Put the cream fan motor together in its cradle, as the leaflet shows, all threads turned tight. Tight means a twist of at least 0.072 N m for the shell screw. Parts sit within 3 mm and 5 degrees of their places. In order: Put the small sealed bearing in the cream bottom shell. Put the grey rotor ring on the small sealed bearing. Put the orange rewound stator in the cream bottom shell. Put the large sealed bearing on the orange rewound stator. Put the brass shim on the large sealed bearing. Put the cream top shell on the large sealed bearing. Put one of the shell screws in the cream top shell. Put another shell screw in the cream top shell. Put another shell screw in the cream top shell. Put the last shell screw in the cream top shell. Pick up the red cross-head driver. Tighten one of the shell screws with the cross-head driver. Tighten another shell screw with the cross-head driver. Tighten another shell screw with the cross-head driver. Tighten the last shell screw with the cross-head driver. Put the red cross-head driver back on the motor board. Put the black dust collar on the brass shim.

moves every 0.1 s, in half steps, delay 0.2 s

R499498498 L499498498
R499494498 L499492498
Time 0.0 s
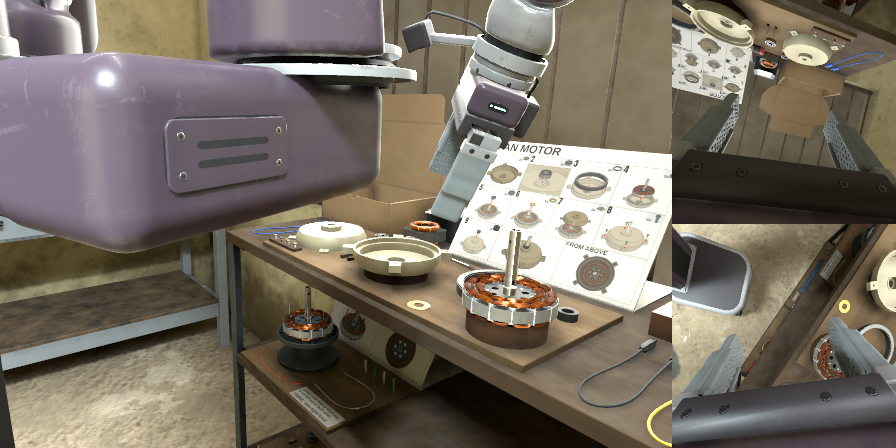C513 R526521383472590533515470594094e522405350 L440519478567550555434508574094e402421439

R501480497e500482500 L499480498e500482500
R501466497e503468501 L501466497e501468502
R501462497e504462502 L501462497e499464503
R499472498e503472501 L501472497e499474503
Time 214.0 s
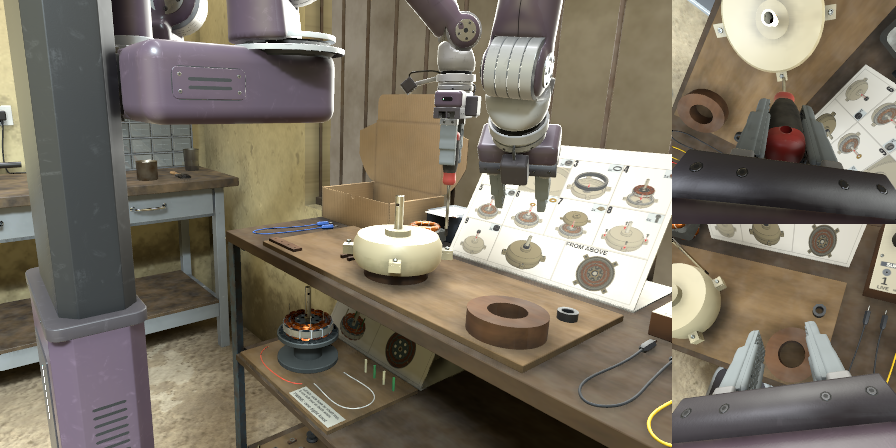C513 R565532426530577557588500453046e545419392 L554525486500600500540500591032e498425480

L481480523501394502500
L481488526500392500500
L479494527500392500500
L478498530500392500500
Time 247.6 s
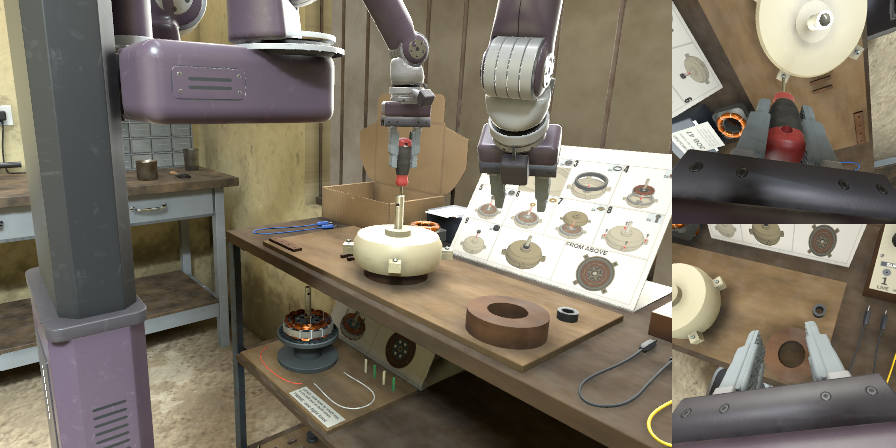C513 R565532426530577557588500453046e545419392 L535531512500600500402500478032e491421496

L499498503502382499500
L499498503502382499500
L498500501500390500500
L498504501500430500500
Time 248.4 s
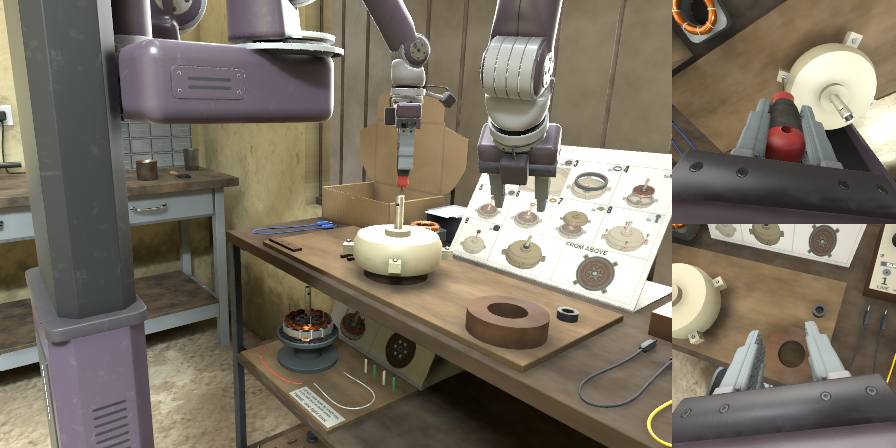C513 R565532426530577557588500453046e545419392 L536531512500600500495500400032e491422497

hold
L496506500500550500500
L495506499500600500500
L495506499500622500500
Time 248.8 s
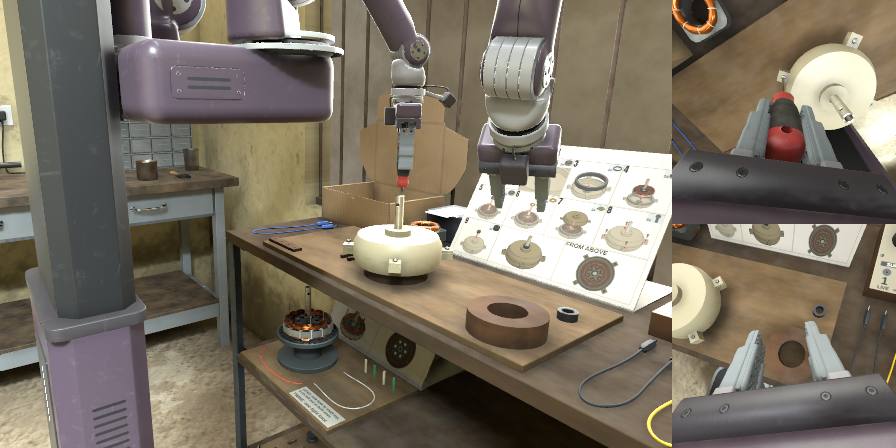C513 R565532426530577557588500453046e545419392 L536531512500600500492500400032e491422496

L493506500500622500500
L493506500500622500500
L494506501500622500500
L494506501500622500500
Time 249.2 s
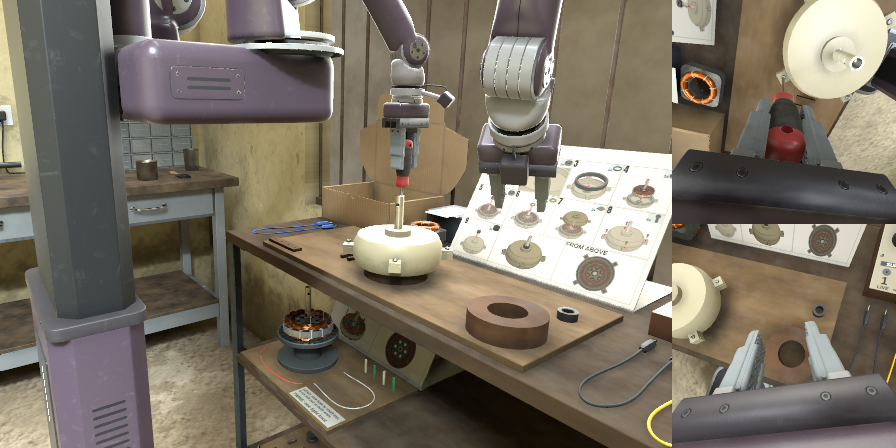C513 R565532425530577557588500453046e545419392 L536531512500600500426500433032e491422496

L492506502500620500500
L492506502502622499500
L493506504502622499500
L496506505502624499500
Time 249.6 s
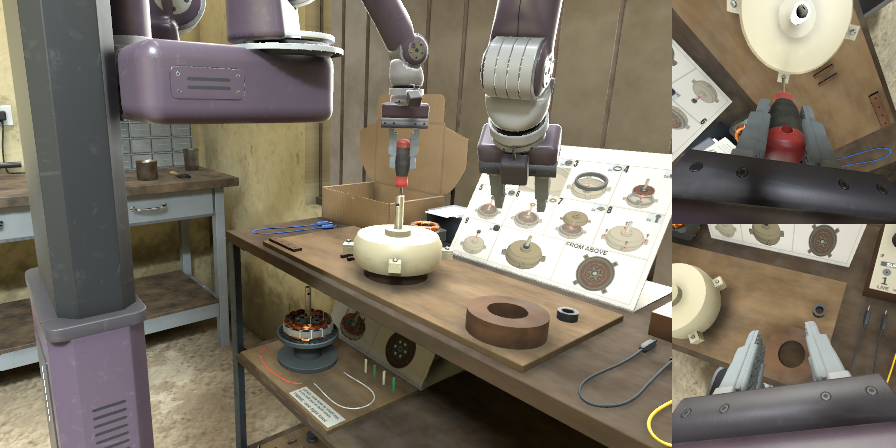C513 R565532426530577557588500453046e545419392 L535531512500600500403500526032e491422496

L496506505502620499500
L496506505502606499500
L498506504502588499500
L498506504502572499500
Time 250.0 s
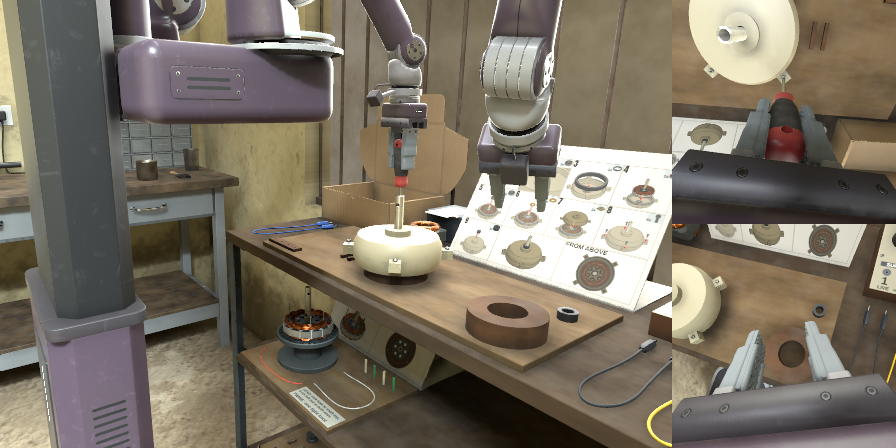C513 R565532426530577557588500453046e545419392 L534532512500600499457501590032e491421497

L497506502502558499500
L497506502502550499500
L497506502502548499500
L497506502502548499500
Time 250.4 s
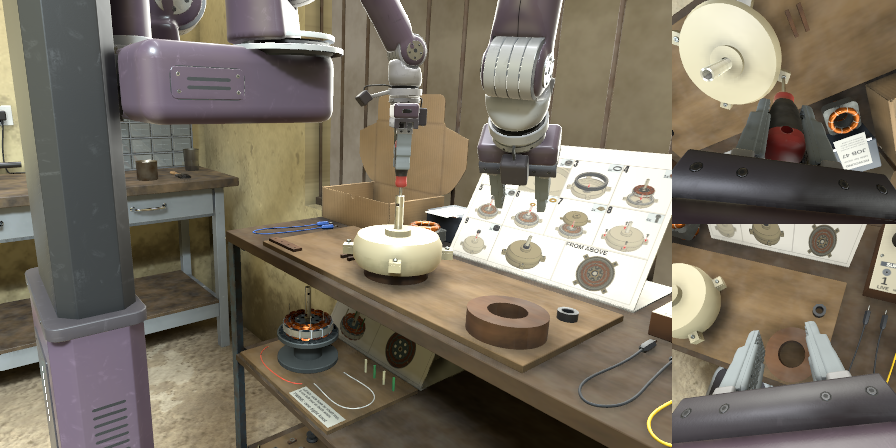C513 R565532426530577557588500453046e545419392 L534532512500600499501501600032e491422497

L498506504502550499500
L498506504502550499500
L497506502502550499500
L498506501502548499500
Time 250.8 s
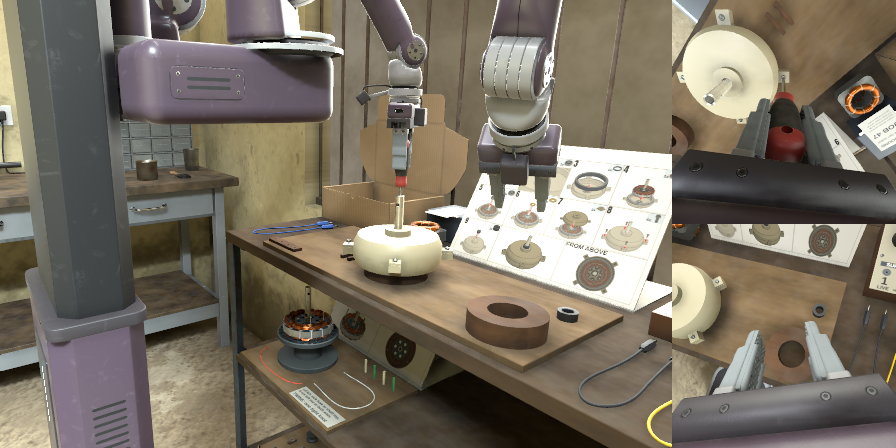C513 R565532426530577557588500453046e545419392 L535532513500600499539501592032e491422497

L498506501502548499500
L497506502501538497500
L497498502500486500500
L498498501
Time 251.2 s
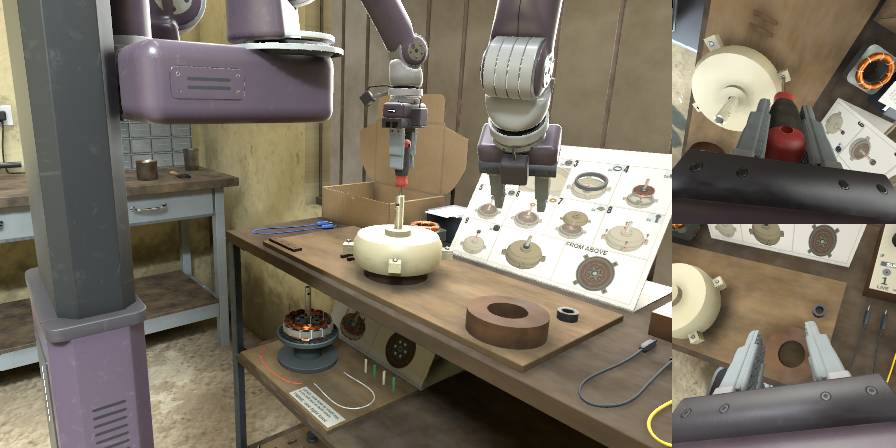C513 R565532426530577557588500453046e545419392 L535532513500600500566500575032e491422497

hold
hold
hold
L496488500
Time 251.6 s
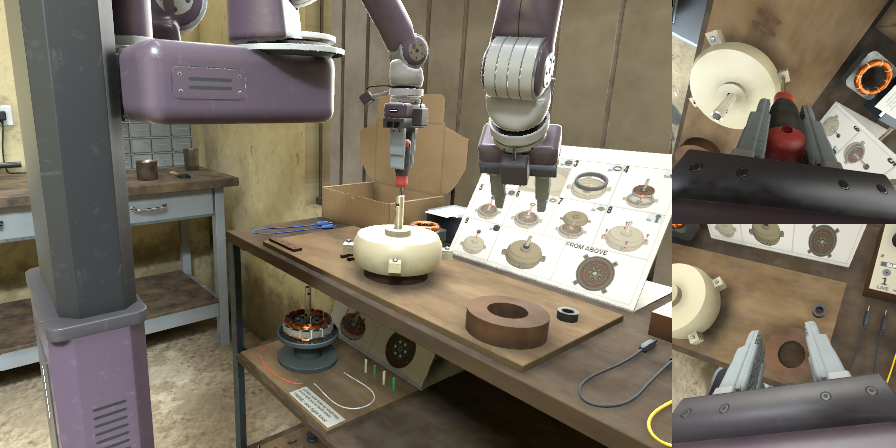C513 R565532426530577557588500453046e545419392 L535532513499600499559501581032e491422497

L497478499
L496476498500494500500
L493478497500482500500
L490478495500462500500
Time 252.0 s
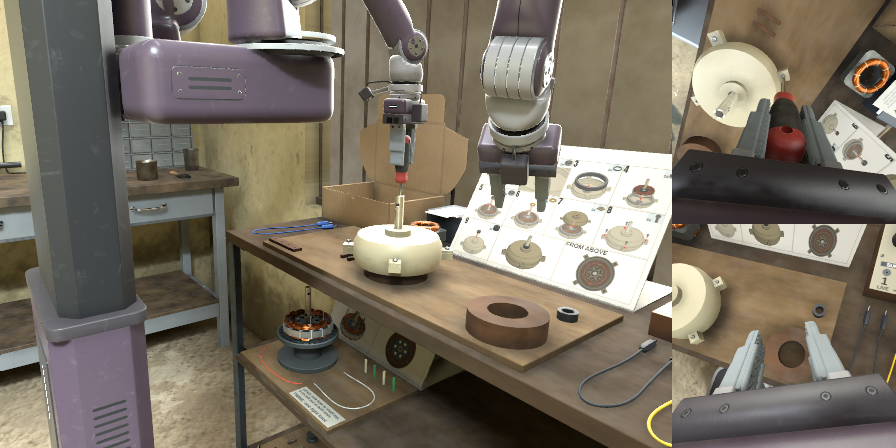C513 R565532426530577557588500453046e545419392 L535529513499600500558501581032e490420497

L486480492500440500500
L481478488500418500500
L475476485501400502500
L472478482501390502500
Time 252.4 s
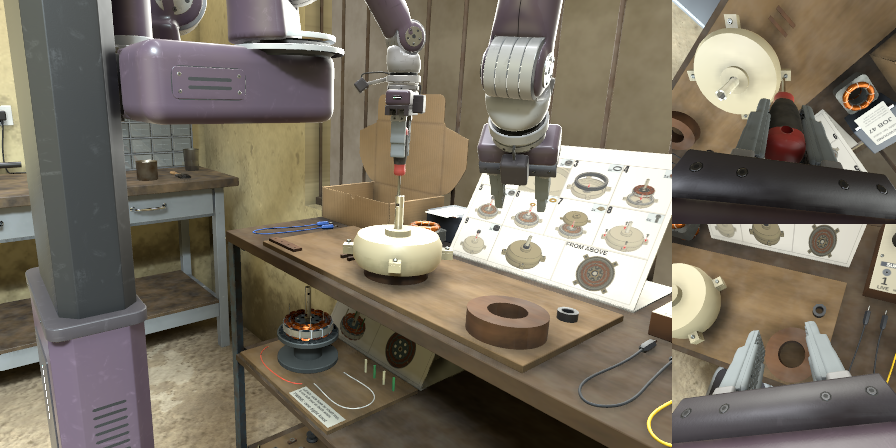C513 R565532426530577557588500453046e545419392 L533525511500600500527500596032e488416495

L471484480501388502500
L469492479500388500500
L465498477500388500500
L464502475500386500500
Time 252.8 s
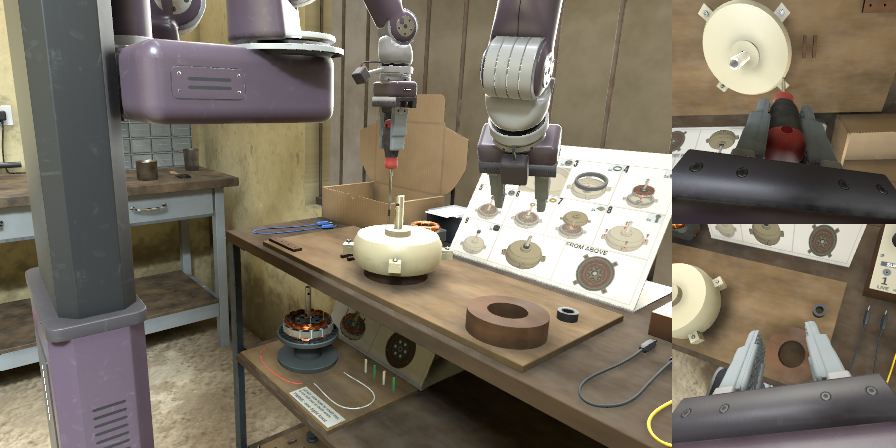C513 R565532426530577557588500453046e545419392 L528521508499600501459499591032e484411493

L467502476501388502500
L465504477501388502500
L467504476500386500500
L466504474500386500500
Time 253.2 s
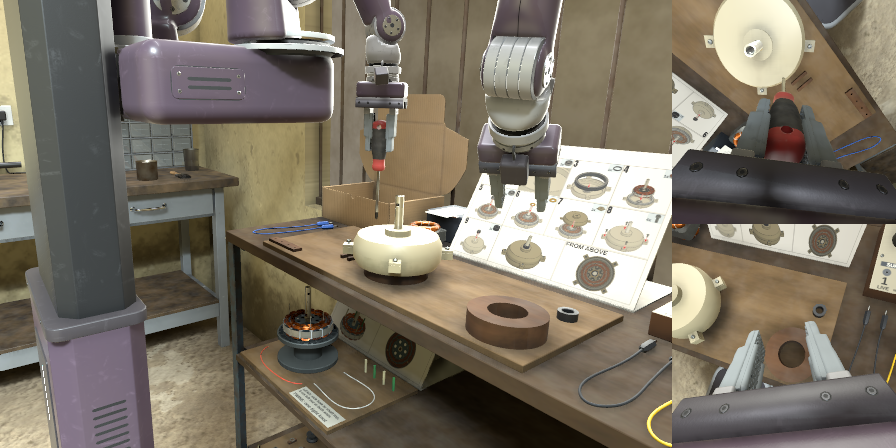C513 R565532426530577557588500453046e545419392 L522522503499600500405499530032e481408490

L465502477500388500500
L465504477502388499500
L467504476502390499500
L470502478500402500500
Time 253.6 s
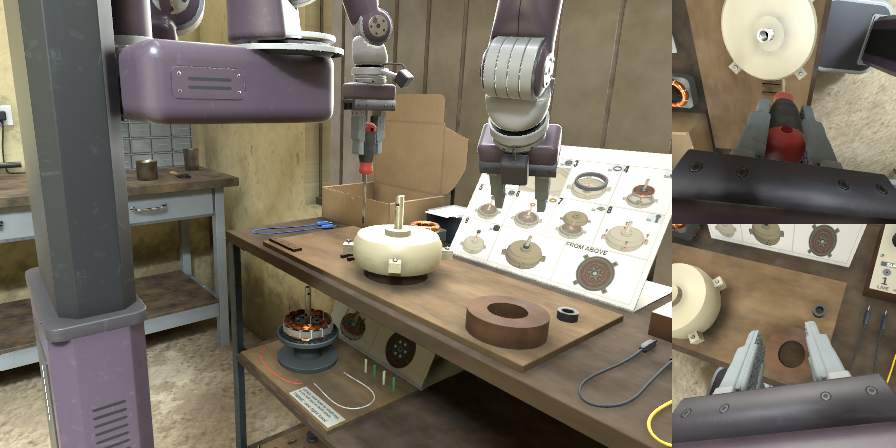C513 R565532426530577557588500453046e545419392 L514523497499600500420499440032e479406488

L472504482498416501500
L481512488500444500500
L488520496500470500500
L495516499500488500500
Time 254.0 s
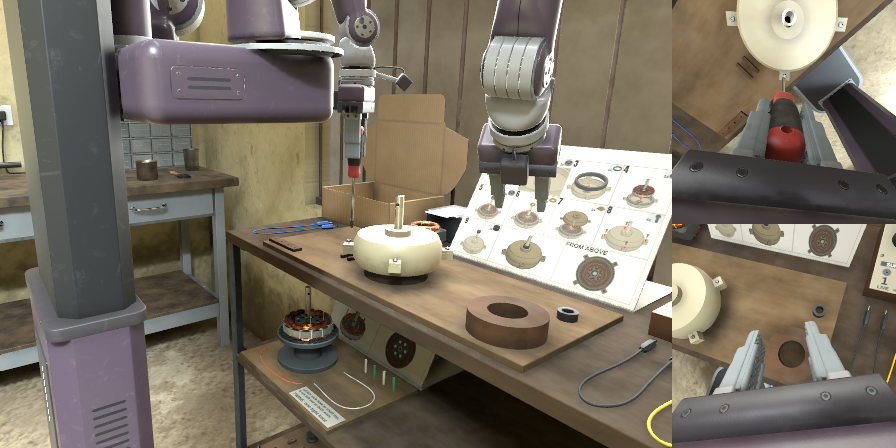C513 R565532426530577557588500453046e545419392 L509524492500600499475499403032e477404485

L497504499500496500500
hold
hold
L497506502
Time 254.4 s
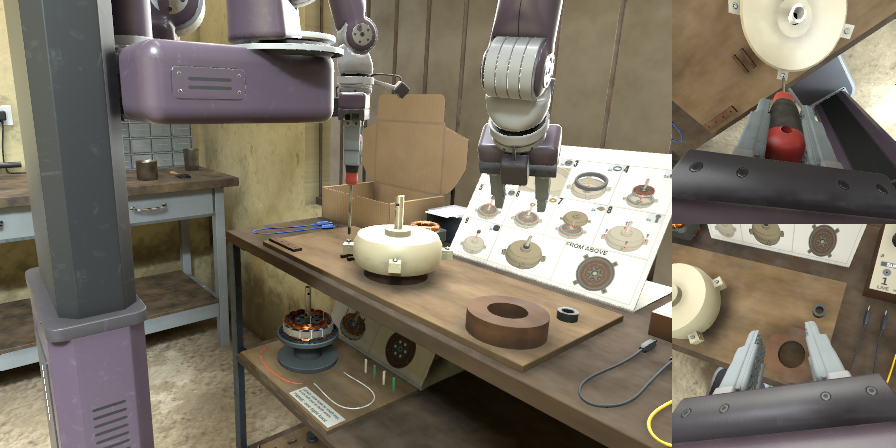C513 R565532426530577557588500453046e545419392 L508527492499600500484499401032e478406485

L497514502
L497514502
L497510502
L497508499
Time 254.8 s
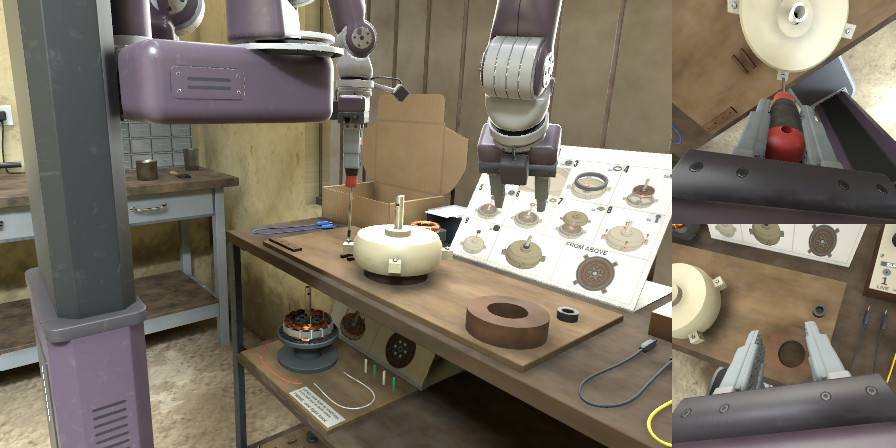C513 R565532426530577557588500453046e545419392 L508529492499600500484499401032e479407486

L497506499500508500500
L495504499500548500500
L495504499498592501500
L495504499498614501500
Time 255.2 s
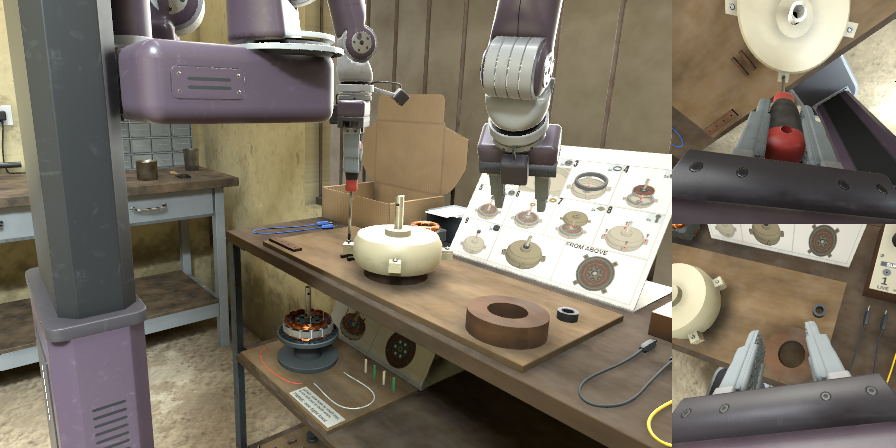C513 R565532426530577557588500453046e545419392 L508531492499600500481500402032e480409486

L493504500498618501500
L493504500500620500500
L491504501500620500500
L492504502500620500500
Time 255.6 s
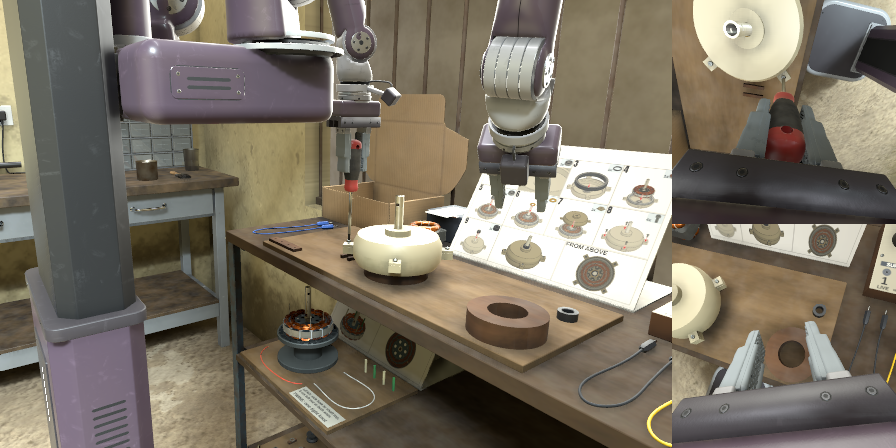C513 R565532426530577557588500453046e545419392 L508531491499600500413499451032e480409485

L492504502500620500500
L493504504500620500500
L496504505500620500500
L496504505501620502500
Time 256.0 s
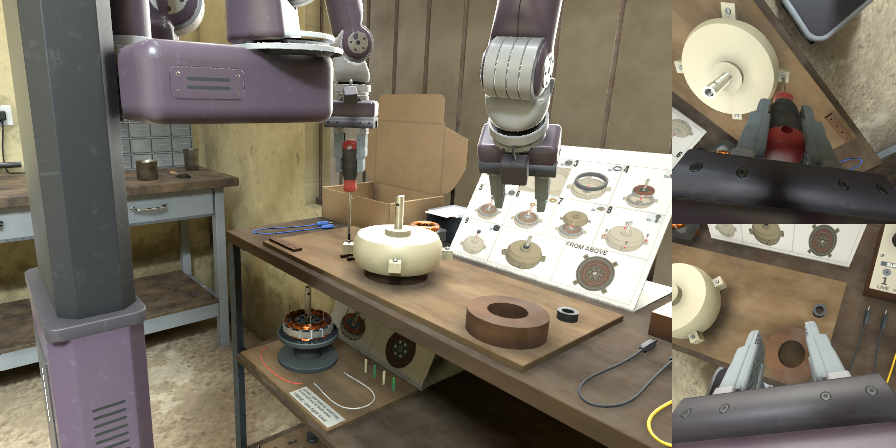C513 R565532426530577557588500453046e545419392 L507531491500600500407500536032e480408485

L496504505502620499500
L496504505502620499500
L496504505502620499500
L499504505502618499500
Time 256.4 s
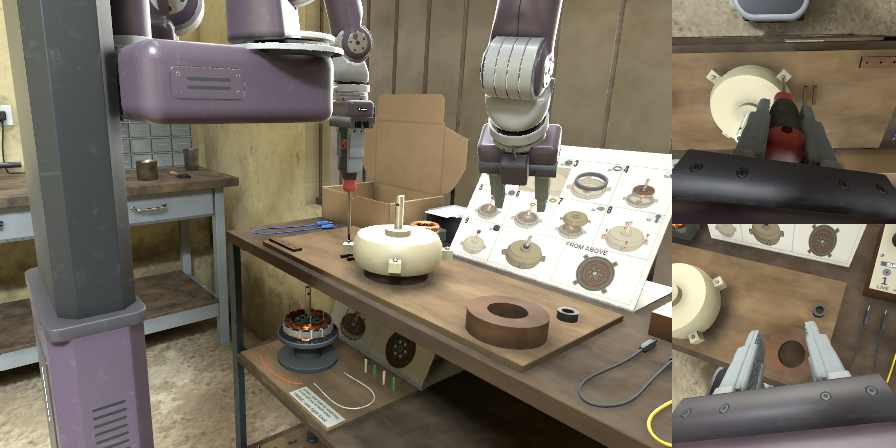C513 R565532426530577557588500453046e545419392 L506531492500600500459500591032e480408486

L499504505502618499500
L500504504502620499500
L500504504502620499500
L500504504501618497500
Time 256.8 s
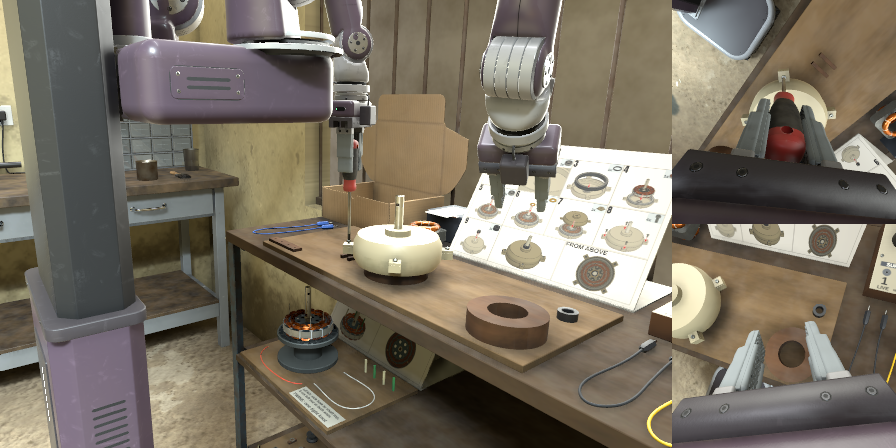C513 R565532426530577557588500453046e545419392 L507531492500600500554500584032e480408486

L501504502501620497500
L501504502501620497500
L500504500501610497500
L500504500499570498500
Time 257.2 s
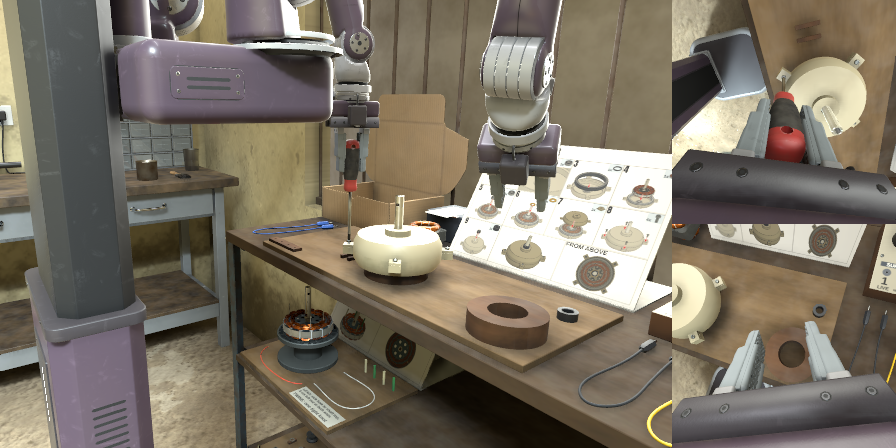C513 R565532426530577557588500453046e545419392 L507531493500600500599500512031e480409487

hold
hold
hold
L497496499
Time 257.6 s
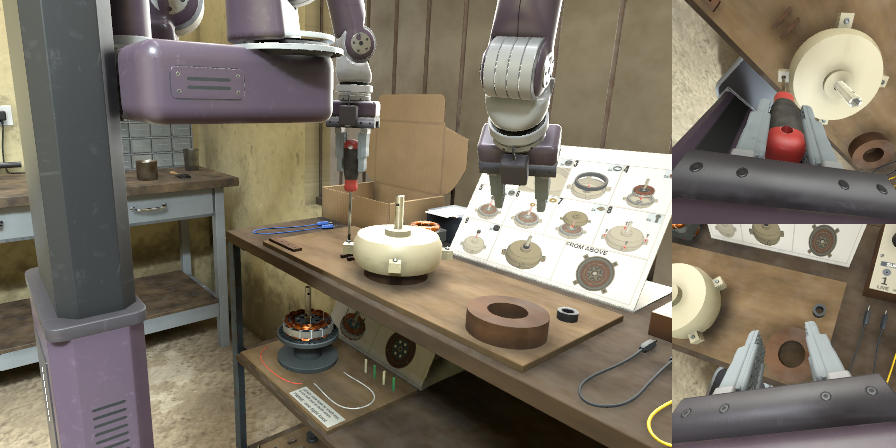C513 R565532426530577557588500453046e545419392 L507531493499600500596500470031e481409487

L497492499501492497500
L497490502499452498500
L496494500499408498500
L493498500500386500500
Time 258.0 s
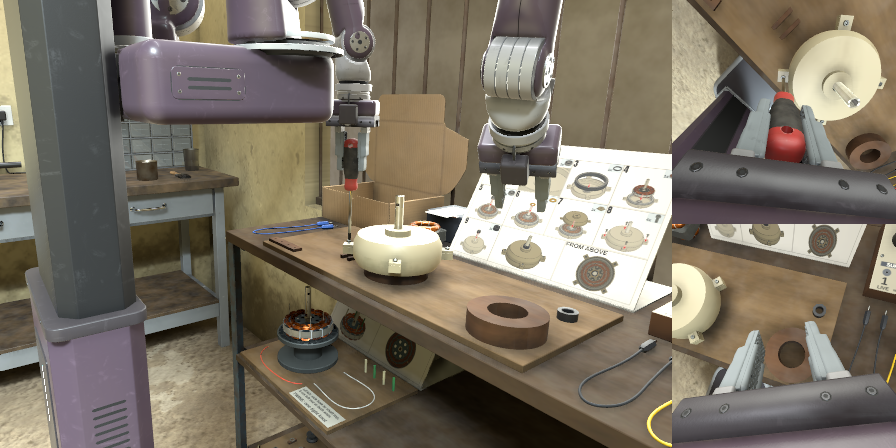C513 R565532426530577557588500453046e545419392 L508530493501600500597499477031e480408486

L493498500501384502500
L496498500501382502500
L496498500500382500500
L495498499500382500500
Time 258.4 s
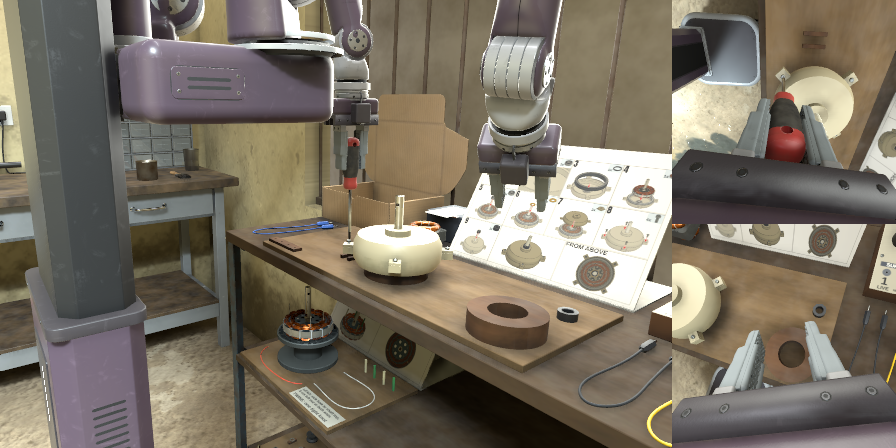C513 R565532426530577557588500453046e545419392 L507530493500600500583500556031e480407486

L493498497500382500500
L496498498500382500500
L498498497500380500500
L498500497500382500500
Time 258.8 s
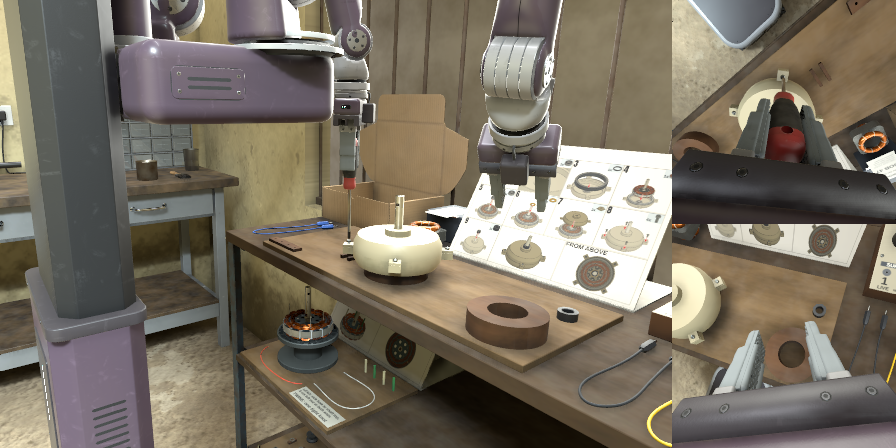C513 R565532426530577557588500453046e545419392 L506530492500600501509499600031e479407486

L498500497500382500500
L499498498500382500500
L499498498500380500500
L499498498502380499500
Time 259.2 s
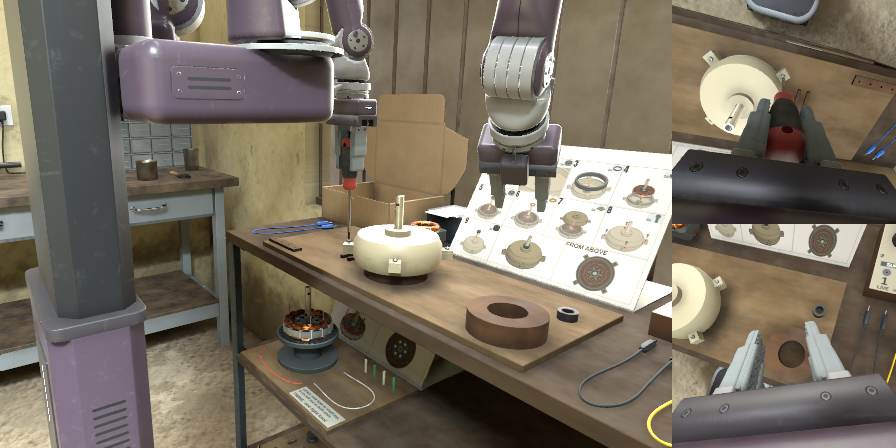C513 R565532426530577557588500453046e545419392 L507530492499600500429499571031e480408486

L499498498502382499500
L500498500500382500500
L500498500500382500500
L501498502502382499500
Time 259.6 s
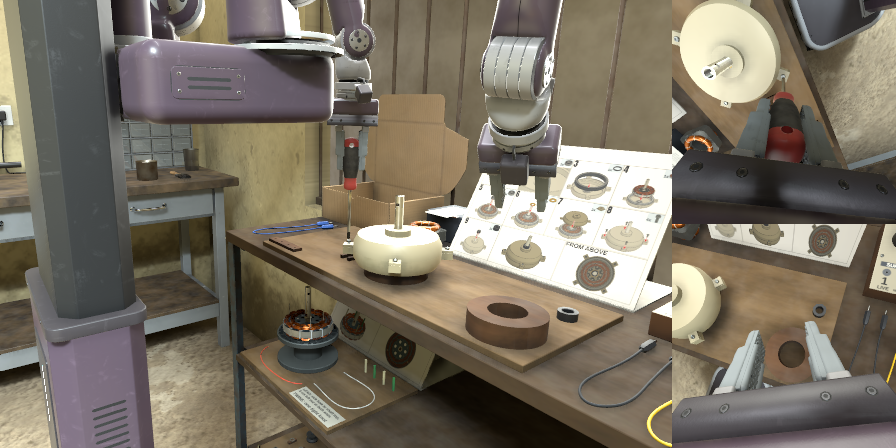C513 R565532426530577557588500453046e545419392 L507530491499600500401499490031e480408485

L501498502502382499500
L499498503500382500500
L499500503500390500500
L498504501502432499500
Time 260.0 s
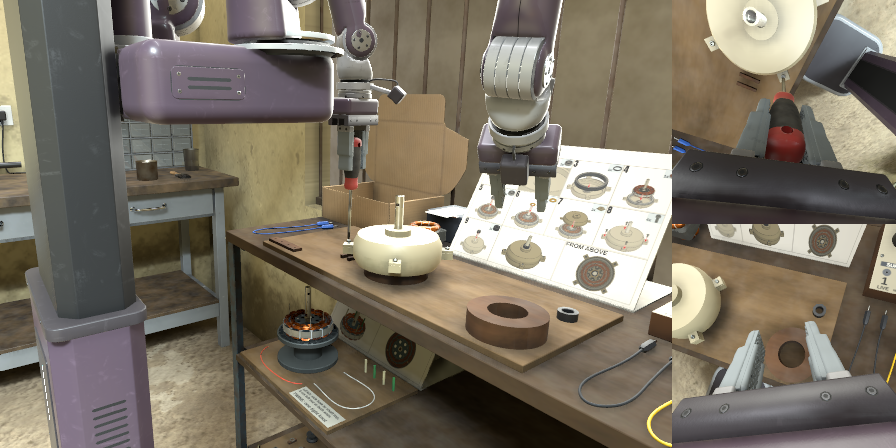C513 R565532426530577557588500453046e545419392 L508530492499600500444499417031e480408485

L498508501502482499500
L496506500500544500500
L495502499500592500500
L493502497499616498500
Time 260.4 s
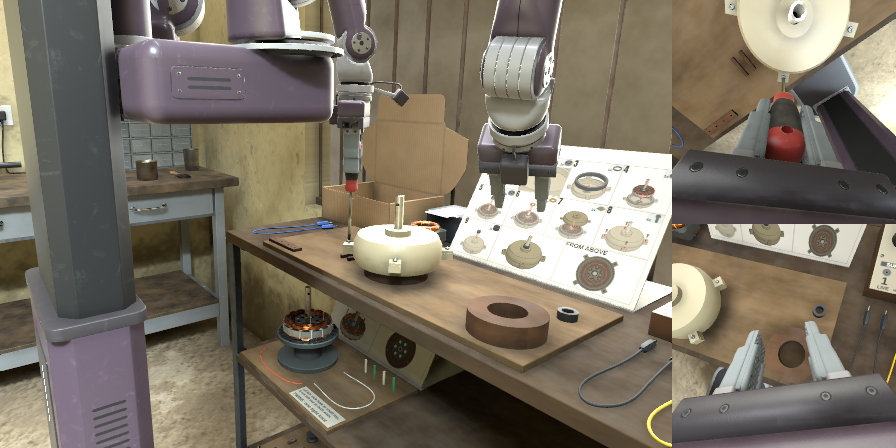C513 R565532426530577557588500453046e545419392 L508531492499600500477500403031e481409486

L495502499498620501500
L494502501498620501500
L494502501500620500500
L492504502500620500500
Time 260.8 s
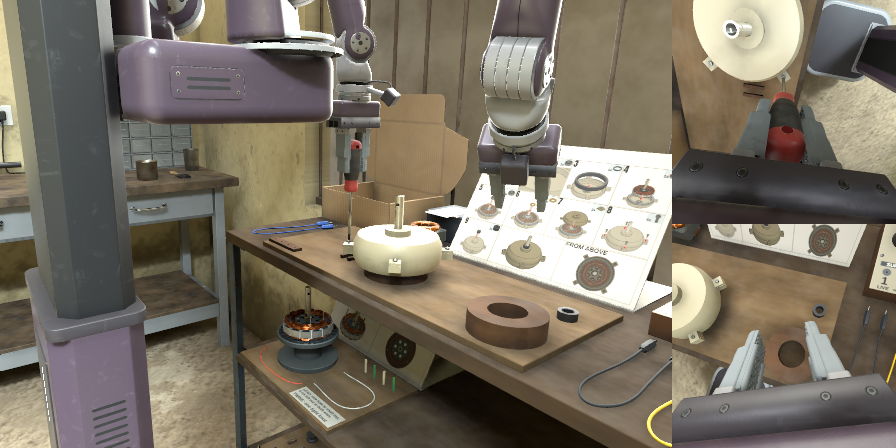C513 R565532426530577557588500453046e545419392 L508531491499600500419500442031e481409485

L492504502500620500500
L492504502500620500500
L495504503502620499500
L496504505502620499500
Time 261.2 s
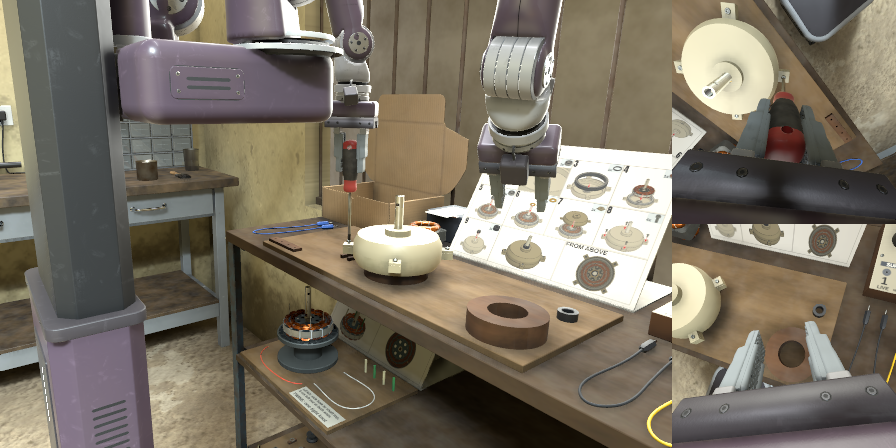C513 R565532426530577557588500453046e545419392 L507531491500600500403500526031e480408486

L496504505500620500500
L496504505502620499500
L498504504502620499500
L499504505502620499500
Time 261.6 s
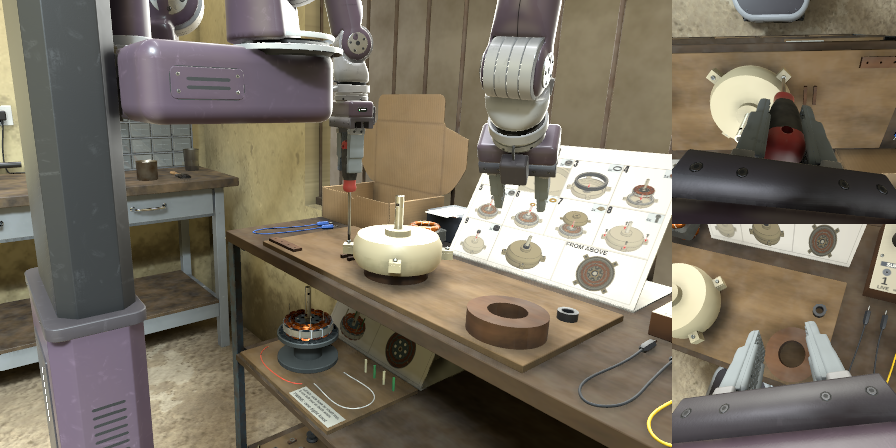C513 R565532426530577557588500453046e545419392 L506531492500600500469500595031e480408486

L499504505502620499500
L500504504502620499500
L500504504502622499500
L502504503501622497500
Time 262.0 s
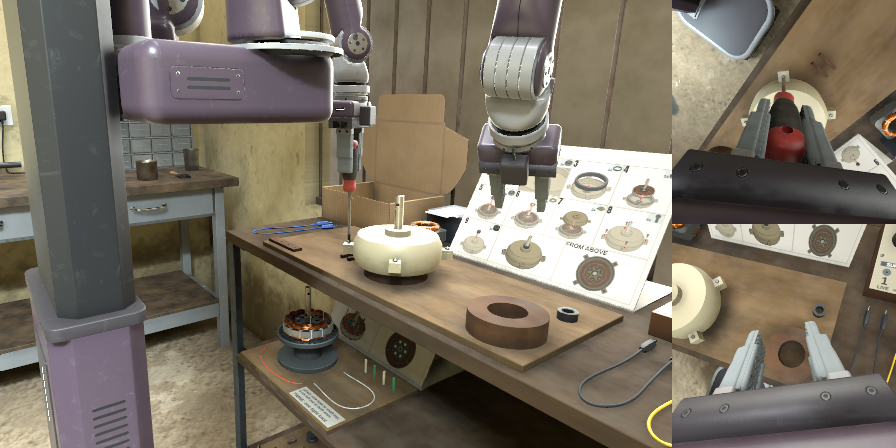C513 R565532426530577557588500453046e545419392 L506531492500600500543500590031e480408487

L501504502501620497500
L501504502501620497500
L501504502499612498500
L500504500499570498500
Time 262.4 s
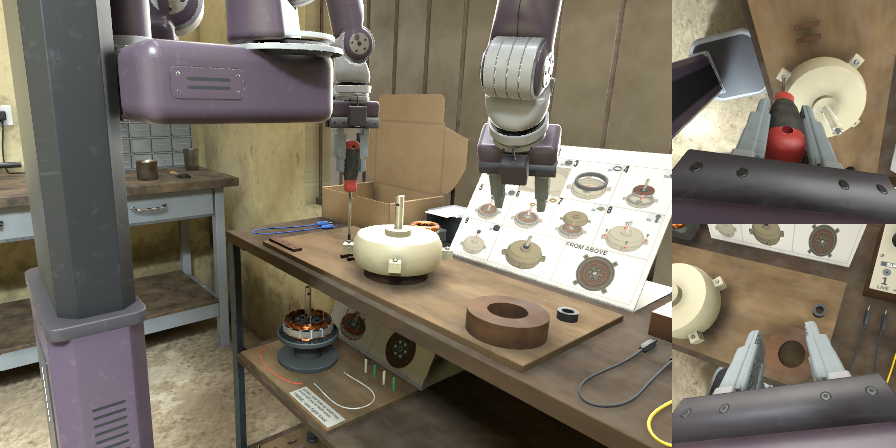C513 R565532426530577557588500453046e545419392 L507531493500600500599500512031e481408487

hold
L497504499501506497500
hold
hold
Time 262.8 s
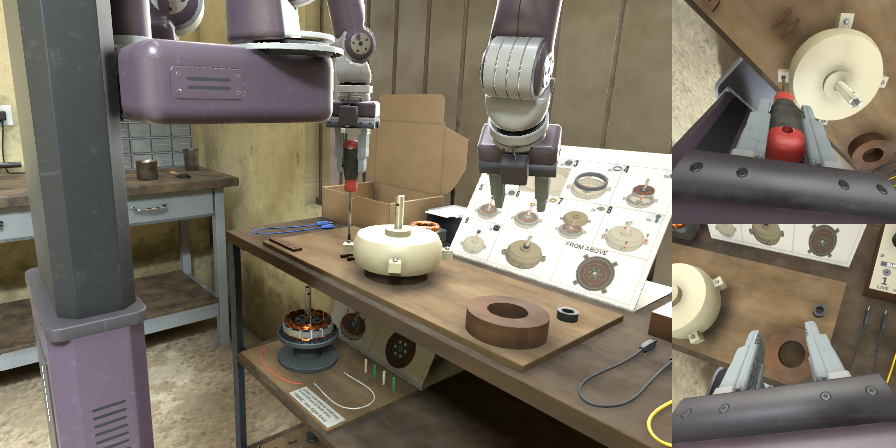C513 R565532426530577557588500453046e545419392 L507531493500600500596500471031e481409487

L498498501
L498492501499492498500
L497490502499450498500
L496494500500408500500
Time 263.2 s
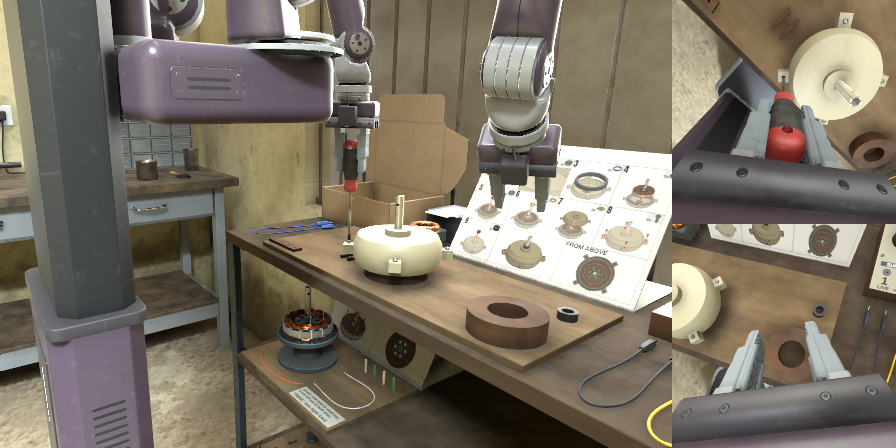C513 R565532426530577557588500453046e545419392 L507531493500600500596500470031e481409487

L493498500500386500500
L493498500500382500500
L495498499500382500500
L495498499501384502500
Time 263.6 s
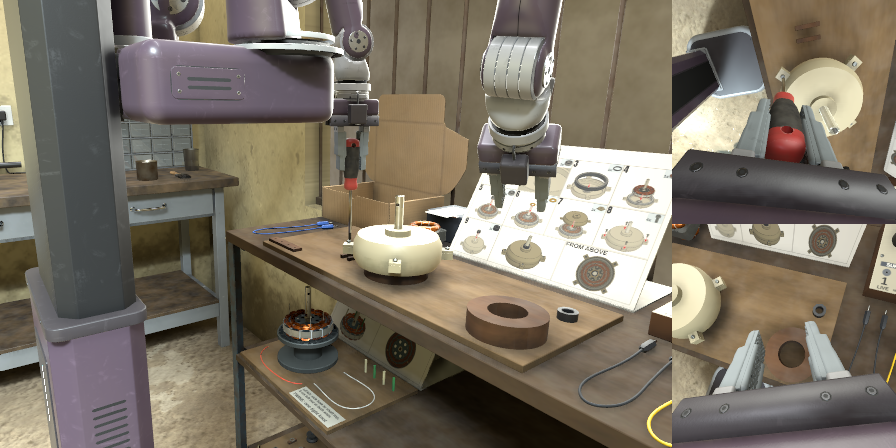C513 R565532426530577557588500453046e545419392 L507530493501600500597499526031e480408487

L495498499501382502500
L495498499500380500500
L496498498500380500500
L496500498500380500500
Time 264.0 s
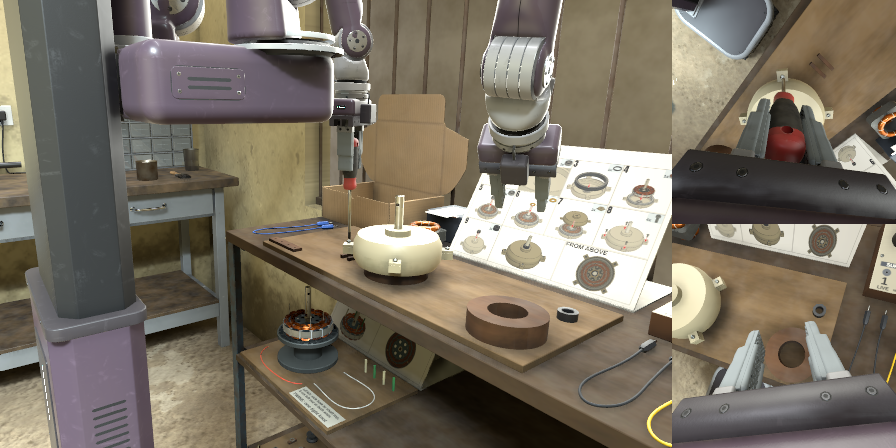C513 R565532426530577557588500453046e545419392 L507530493500600501531499595031e480407486

L498500497500382500500
L498498497499382498500
L498498497500382500500
Re502500499 L499498498500382500500e493504497
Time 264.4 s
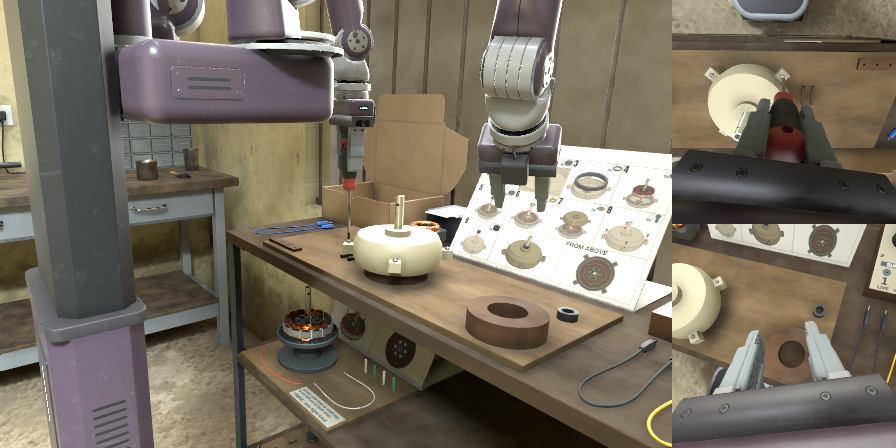C513 R565532426530577557588500453046e545419392 L506530492499600501456499590031e480408486

L502498499502382499500
L500498500502382499500
L500498500500380500500
L500498500500382500500
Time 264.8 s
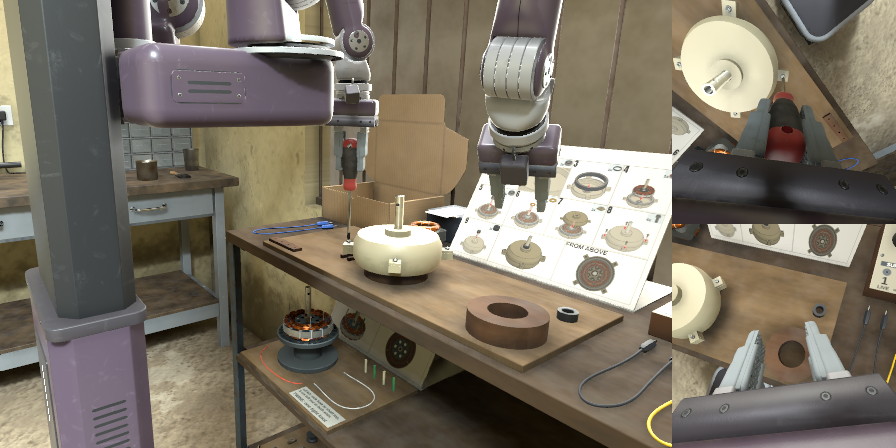C513 R565532426530577557588500453046e545419392 L507530491499600501401499512031e479408485

L501498502500380500500
L501498502502380499500
L499498503502382499500
L498500501502390499500
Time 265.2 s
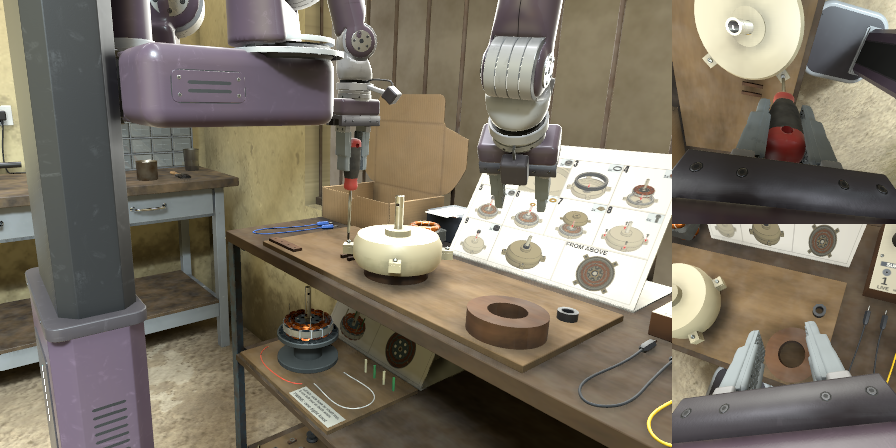C513 R565532426530577557588500453046e545419392 L508530492499600499428499431031e480408485

L498504501500432500500
L498508501500482500500
L496506500500544500500
L495504499500594500500
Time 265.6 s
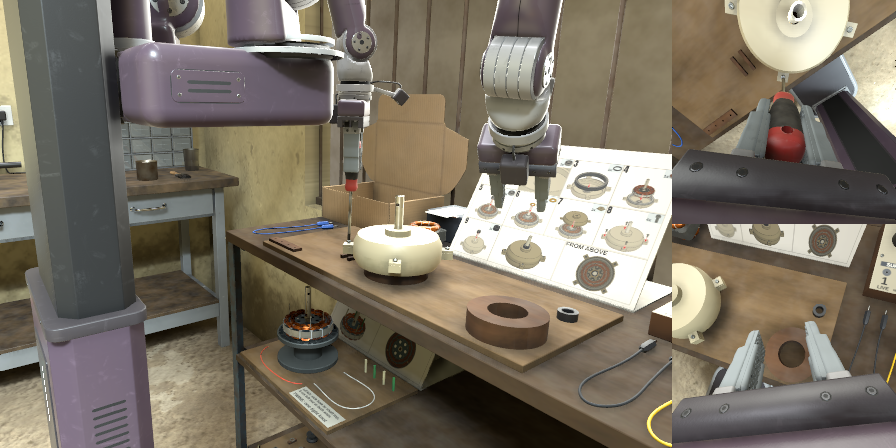C513 R565532426530577557588500453046e545419392 L508531492499600500482500402031e480409486

L493504497500616500500
L493504500500620500500
L494504501498622501500
L492504502498620501500
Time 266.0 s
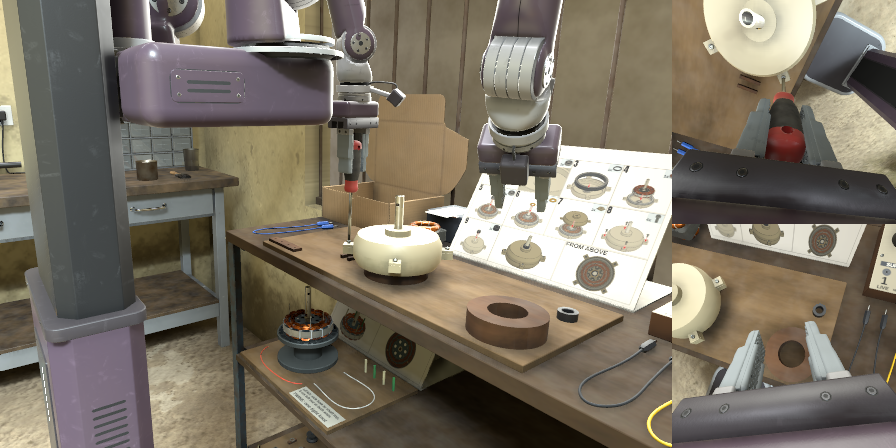C513 R565532425530577557588500453046e545419392 L508531491500600501426500433031e480409485

L492504502500618500500
L492504502502620499500
L495504503502620499500
L495504503501620502500
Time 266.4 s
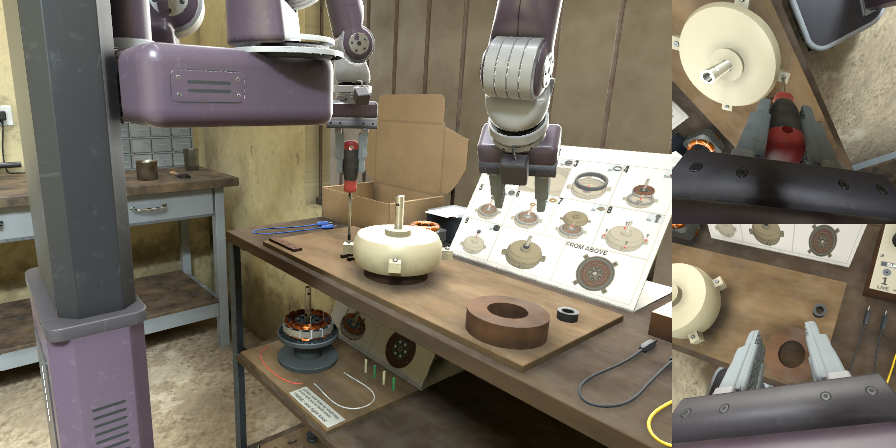C513 R565532426530577557588500453046e545419392 L507531491500600500400500504031e480409486

L496504505501620502500
L494504506500622500500
L496504505502622499500
L496504505502620499500
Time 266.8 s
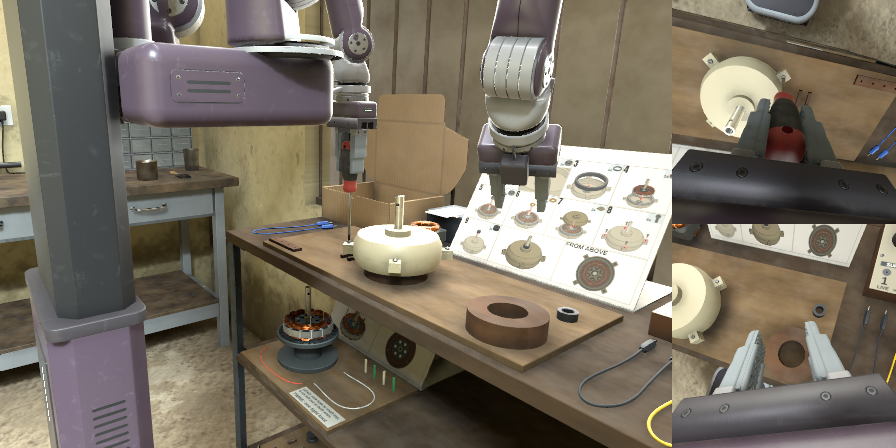C513 R565532426530577557588500453046e545419392 L507531492500600500449500586031e480409486

L499504505502620499500
L499504505502620499500
L500504504502620499500
L500504504502620499500
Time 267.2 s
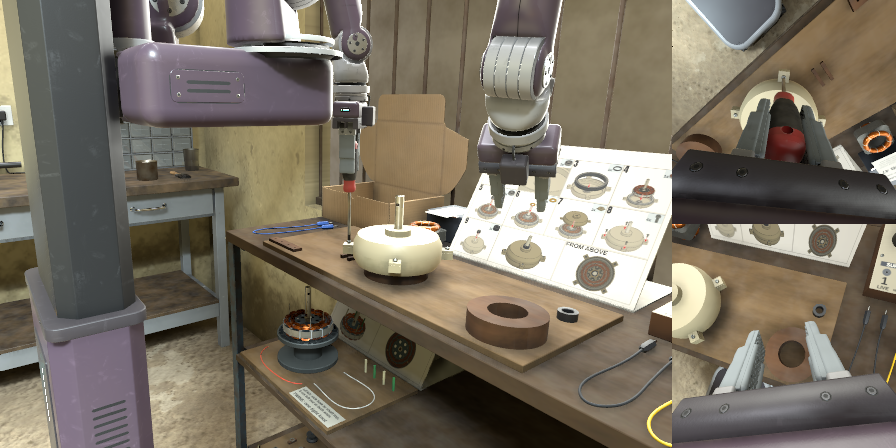C513 R565532426530577557588500453046e545419392 L506531492500600500534500594031e480409486

L501504502501620497500
L501504502501620497500
L501504502499620498500
L501504502499612498500
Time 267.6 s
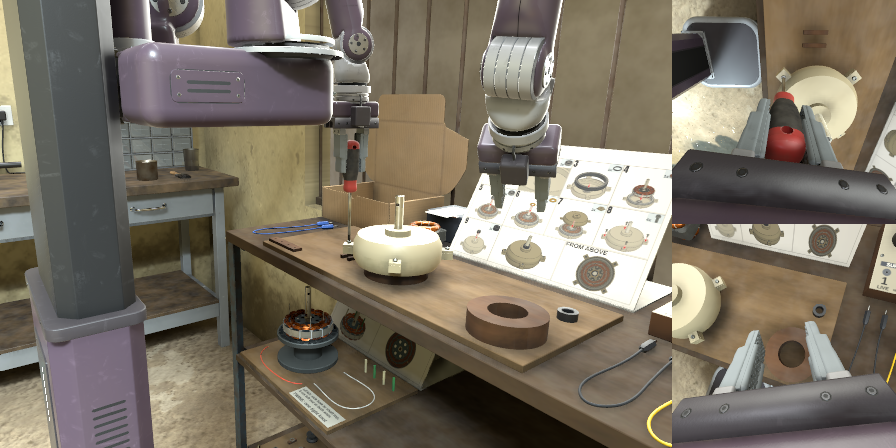C513 R565532426530577557588500453046e545419392 L507531493500600500590500544031e481409487

L500504500501572497500
hold
L498504501501506497500
hold
